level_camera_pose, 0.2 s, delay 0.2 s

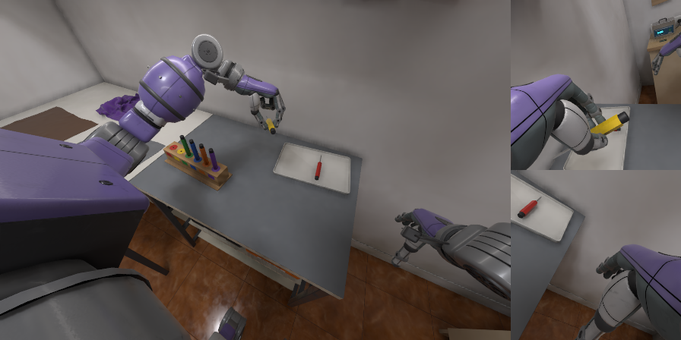R 344 413 144, 0 100 0, 57 0 82, 96, tips 15 -12 123, 21 106 124, 4 106 125, -13 107 122. L 44 275 419, 28 94 -21, -95 25 -17, 12, tips 15 -31 125, 24 -58 125, 5 -59 125, -10 -43 56. Base. Head 34 49. Camera 1328, 0 75 66, 100 0 0
R586603286500600500557500582096t500500500i500500500m500500500r500500500 L511569355528594479405525483012t500500500i500500500m500500500r500500500 B500500500 E500500

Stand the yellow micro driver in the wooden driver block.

L511569355528594479405525483000t502481494i498508497m500506497 B531538507
